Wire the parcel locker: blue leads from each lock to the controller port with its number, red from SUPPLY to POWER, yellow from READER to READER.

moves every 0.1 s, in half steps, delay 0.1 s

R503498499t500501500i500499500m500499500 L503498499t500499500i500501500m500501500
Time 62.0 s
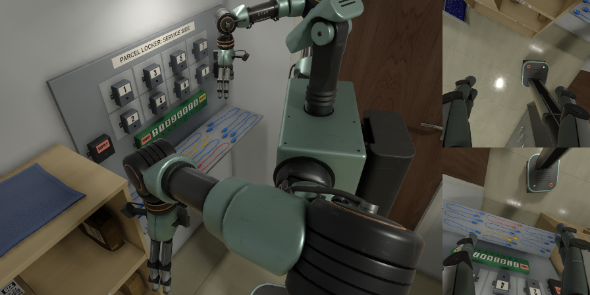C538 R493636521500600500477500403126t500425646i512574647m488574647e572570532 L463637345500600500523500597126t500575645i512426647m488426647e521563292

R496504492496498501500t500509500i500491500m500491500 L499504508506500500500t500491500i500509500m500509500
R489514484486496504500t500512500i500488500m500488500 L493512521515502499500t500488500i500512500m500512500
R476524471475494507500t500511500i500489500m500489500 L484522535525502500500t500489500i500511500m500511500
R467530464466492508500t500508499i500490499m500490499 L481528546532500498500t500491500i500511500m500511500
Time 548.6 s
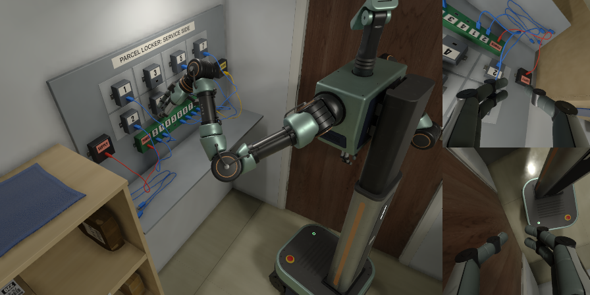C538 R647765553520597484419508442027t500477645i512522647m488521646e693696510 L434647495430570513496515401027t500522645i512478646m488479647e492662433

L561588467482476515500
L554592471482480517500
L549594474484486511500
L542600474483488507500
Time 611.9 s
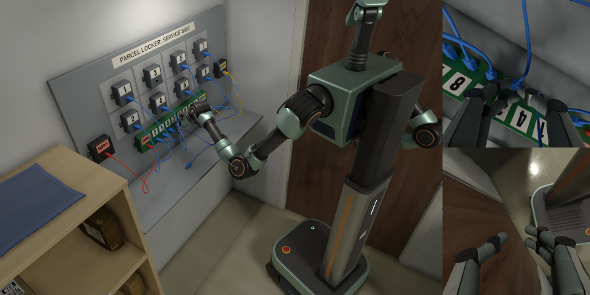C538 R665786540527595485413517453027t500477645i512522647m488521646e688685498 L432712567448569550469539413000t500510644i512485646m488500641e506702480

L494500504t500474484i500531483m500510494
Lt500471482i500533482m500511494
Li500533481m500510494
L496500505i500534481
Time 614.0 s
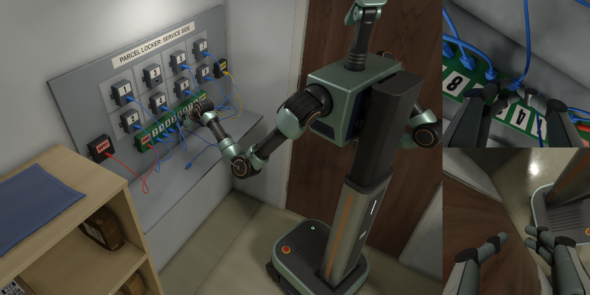C538 R665786541527595485413517453027t500477645i512522647m488521646e688685498 L432712567442568545474537411000t500510645i512485647m488500642e509704482

L494500504t500483491i500525488m500504498
L494500504t500486493i500522490m500501499
L494500504t500483491i500525488m500503498
Lt500480489i500527486m500505497
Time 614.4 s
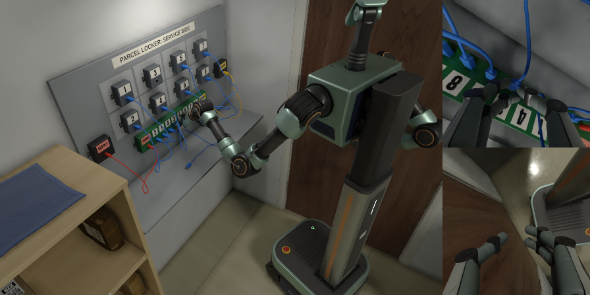C538 R665786541527595485413517453027t500477645i512522647m488521646e688685498 L432712568442568545474537411000t500509644i512485647m488501641e509704483

Lt500477487i500530485m500507496
Lt500474485i500532483m500509495
Lt500471482i500534481m500511494
Li500534480
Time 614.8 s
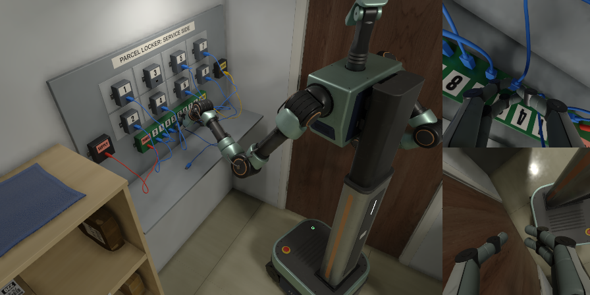C538 R665786541527595485413517453027t500477645i512522647m488521646e688685498 L432712568442568545474537411000t500509644i512485647m488503640e509704483

Li500535480
Lm500510494
hold
L492502506
L487504508
L484504511
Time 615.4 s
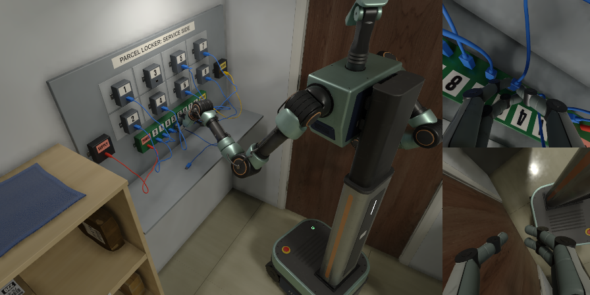C538 R665786540527595485413517453027t500477645i512522647m488521646e688685498 L431712568442568545474537411000t500508644i512485647m488504640e509704484

L484502511
L481504513
L479506514
L478508516t500469479i500531485
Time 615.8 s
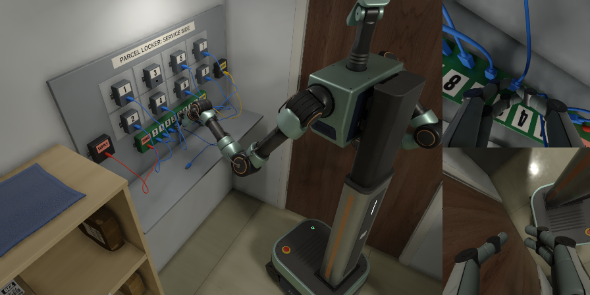C538 R665786540527595486413517453027t500477645i512522647m488521646e688685498 L431712569442568545474537411000t500508644i512485646m488504640e509703485

L476508515
hold
hold
L483508513
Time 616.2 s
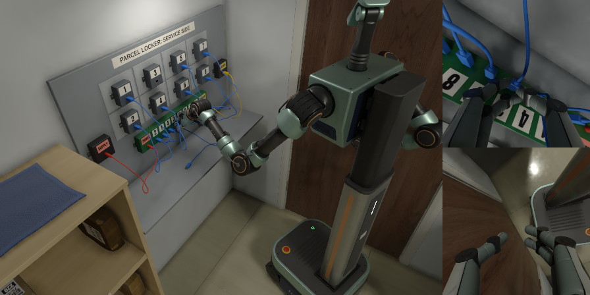C538 R665786540527595486413517453027t500477645i512522647m488521646e688685498 L430712569442568545474537411000t500508643i512485646m488504640e508703486

hold
L484508511t500476486i500525490m500507496
L494504506t500491496i500509498m500503499
L502500501500500500500t500501500i500499500m500499500
L504500499t500502500i500498500m500498500
Lt500502500i500497500m500496500
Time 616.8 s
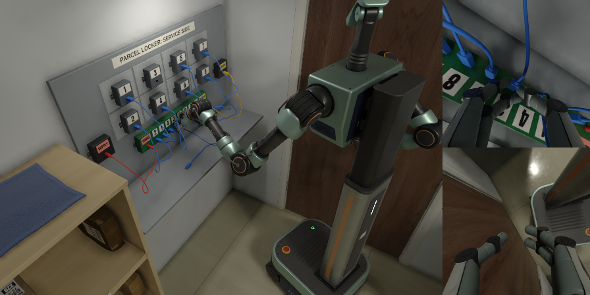C538 R665786541527595485413517453027t500477645i512522647m488521646e688685498 L430712569442568545474537411000t500509644i512484647m488504640e508703485

L505500497t500503500i500496500m500495501
Lt500510500i500492499m500483504
L508496496t500513501i500495500m500481506
L513492492t500510501i500499500m500483505
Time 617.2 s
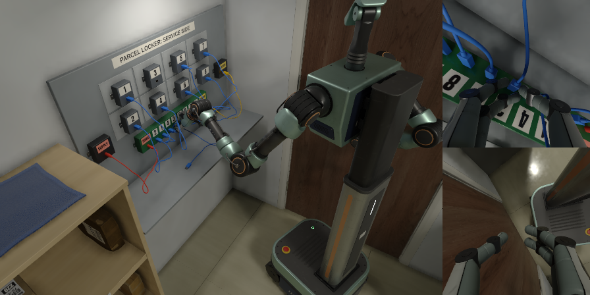C538 R665786541527595485413517453027t500477645i512522647m488521646e688685498 L430712569442568545474537411008t500514644i512479647m488498641e508704485

L531488481t500506501m500489503
L550482470t500503501
L574486455503498503500t500500501m500496501
L589490441504496506500t500499500
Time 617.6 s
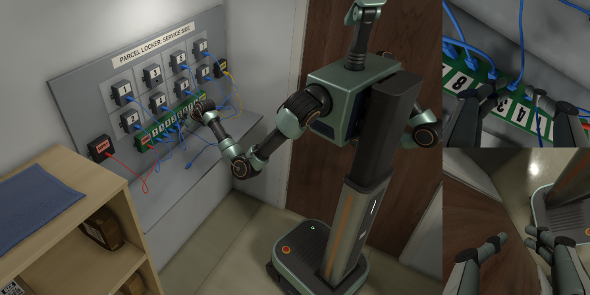C538 R665786541527595485413517453027t500477645i512522647m488521646e688685498 L436711566442568545474537411027t500524645i512478647m488481646e510705480

L595500434504492506500
L585510439501486504500
L548540457491480501500
L509566473482474496500
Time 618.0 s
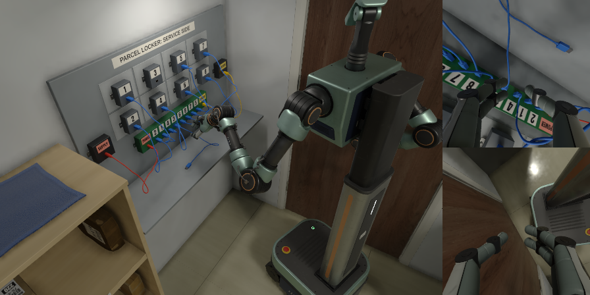C538 R665786540527595485413517453027t500477645i512522647m488521646e688685498 L453710553437565543478538410027t500523645i512478647m488479646e518708463

L486572485483468494500
L485560489489464494500
L491548489495462496500
L496542486497460497500
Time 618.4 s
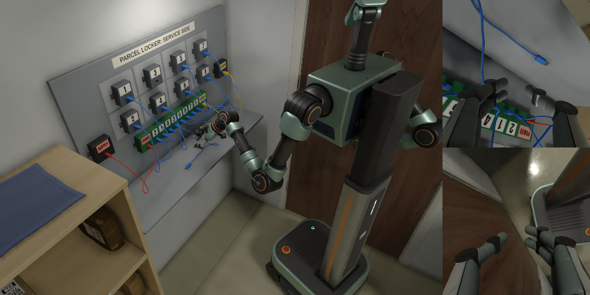C538 R665786541527595485413517453027t500477645i512522647m488521646e688685498 L453724548432570523498529404027t500523645i512478647m488479646e530715472

L500540487498458499500
L499536489498460499500
L500534494498460499500
L498534493498460499500
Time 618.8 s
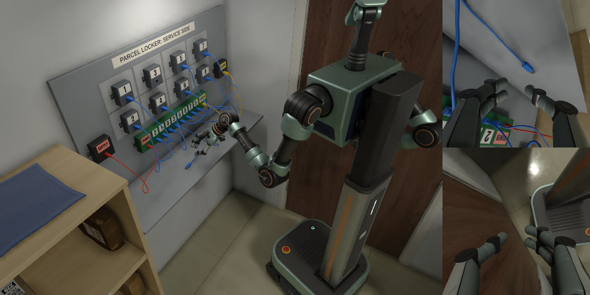C538 R665786541527595485413517453027t500477645i512522647m488521646e688685498 L452732545430571501526528408027t500523645i512478647m488479646e537717484

L497534497498460499500
L492534498497460501500
L485532501499460502500
L480530504499462502500
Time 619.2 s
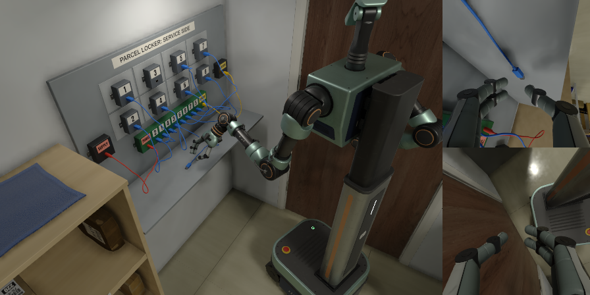C538 R665786541527595485413517453027t500477645i512522647m488521646e688685498 L451740544432571480551526418027t500523645i512478647m488479646e538716494

L477524507499468502500
L477518507499474502500
L481512506499482502500
L486506504499490502500
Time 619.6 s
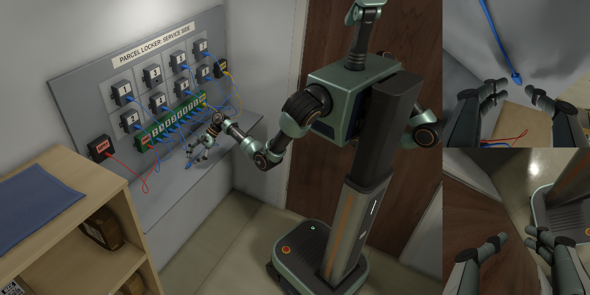C538 R665786541527595485413517453027t500477645i512522647m488521646e688685498 L447745545438570464569527433027t500523645i512478647m488479646e532712504

L494502500500496500500
L498500499500498500500
hold
hold
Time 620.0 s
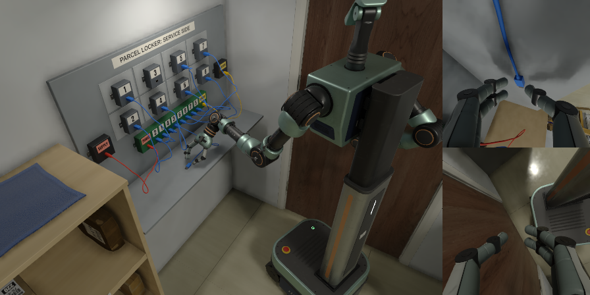C538 R665786541527595485413517453027t500477645i512522647m488521646e688685498 L445746545440569461572527436027t500523645i512478647m488479646e530710506

hold
L492504487500490500500
L482512477500482500500i500501500
L483518480500484500500t500495499i500505499m500504499
L496522492t500497500i500504500m500503500
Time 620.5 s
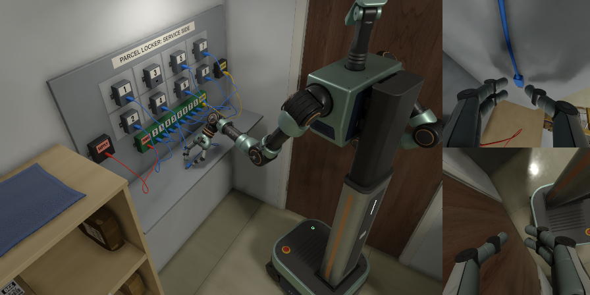C538 R665786541527595485413517453027t500477645i512522647m488521646e688685498 L443748543442569457576527441027t500523645i512478647m488479646e527709507

L503516499t500494498i500505498m500505498
L504512501t500483493i500514495m500514495
Lt500478490i500519493m500519493
Lt500472483i500525488m500524489
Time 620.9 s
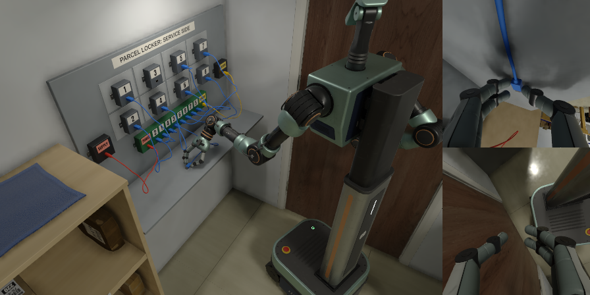C538 R665786541527595485413517453027t500477645i512522647m488521646e688685498 L443751542443569455578527443013t500515643i512484645m488485645e526708507

L500500500t500476485i500525488m500517492
L502490501t500476486i500528487m500511495
L503476499t500477487
L506464496t500482491i500526488m500503499
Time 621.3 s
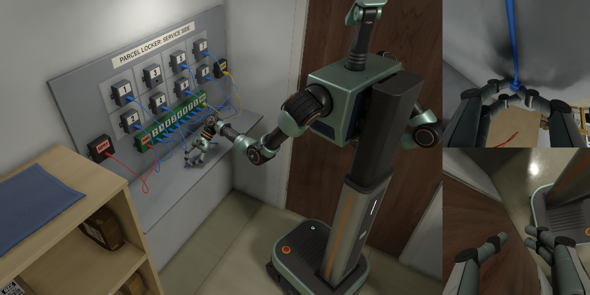C538 R665786541527595485413517453027t500477645i512522647m488521646e688685498 L442750542443569455578527443000t500508640i512484645m488502638e526708507

L506468494t500488495i500523490m500500501
L506480496t500493498i500519493m500496503
Lt500495498i500517494m500494503
Lt500493497i500516494
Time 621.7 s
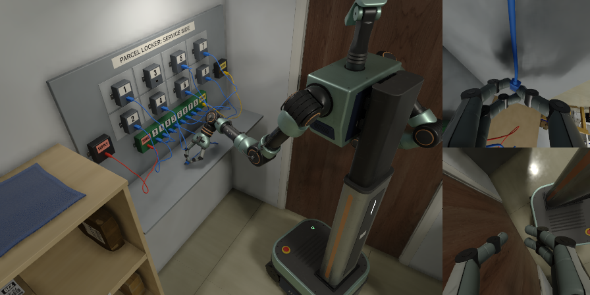C538 R665786541527595485413517453027t500477645i512522647m488521646e688685498 L443745542443569456578527443000t500509642i512484646m488501640e527709506

Lt500490496i500516494m500499501
hold
L503498499500502500500
L512494495502510501500
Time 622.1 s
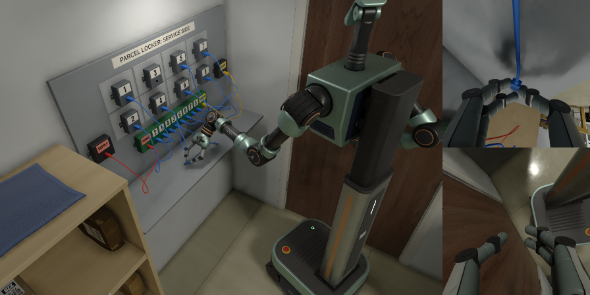C538 R665786541527595485413517453027t500477645i512522647m488521646e688685498 L443745542443569455578527443002t500511643i512485646m488497642e527709506

L526488490502520501500
L538478485504530501500
L545466485504536501500
L544458487504538501500
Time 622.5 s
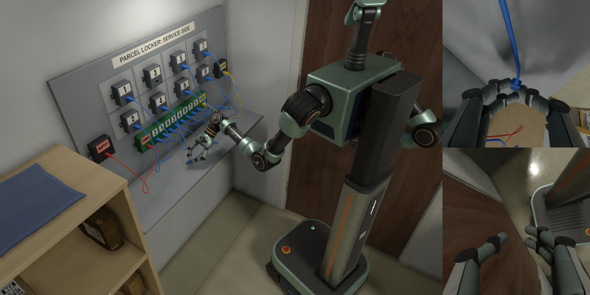C538 R665786541527595485413517453027t500477645i512522647m488521646e688685498 L447743540438570464570528434002t500511643i512485646m488498642e533713500

L540454492504538501500t500485493i500520492m500504498
L535448497504540501500t500482491i500523491m500506497
L530442497502540501500t500488494i500519493m500502499
L525438500502540501500t500490496i500518493m500499501
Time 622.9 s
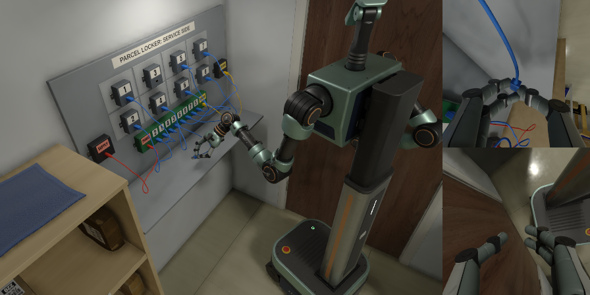C538 R665786541527595485413517453027t500477645i512522647m488521646e688685498 L455734539430570485549531418000t500510643i512485646m488500641e542717488

L523434501504540501500
L520424504504540501500
L515410507504540499500
L507396511504540499500t500486494i500520492m500502499
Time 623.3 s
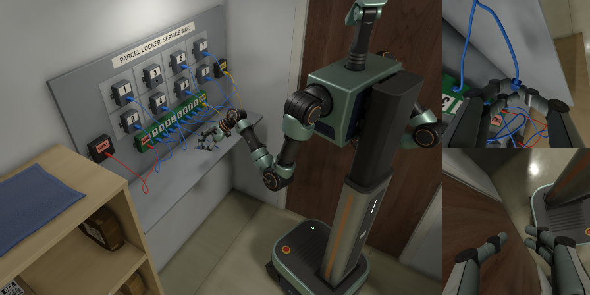C538 R665786541527595485413517453027t500477645i512522647m488521646e688685498 L460720540429570507523533408001t500510644i512485647m488499642e540718478

L503388511504540501500
L496386511504538501500t500483491i500523490m500505498
L490388511504536501500t500480489i500526488m500507497
L484386510503534499500t500477487i500529486m500509495
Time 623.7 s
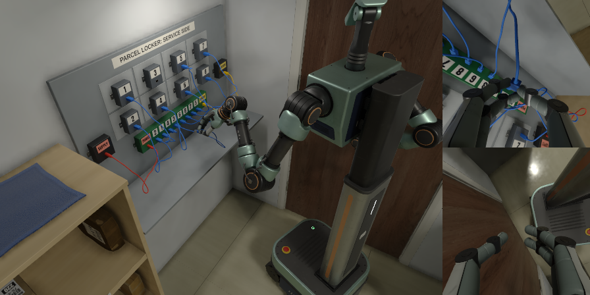C538 R665786541527595485413517453027t500477645i512522647m488521646e688685498 L461698543433569528497535406000t500510644i512485647m488500641e517708467

L480390508503532499500t500473483i500533483m500512493
L477394507504530499500t500472482i500534482m500512493
L473396506504530499500i500535481m500512493
L465396503503530499500
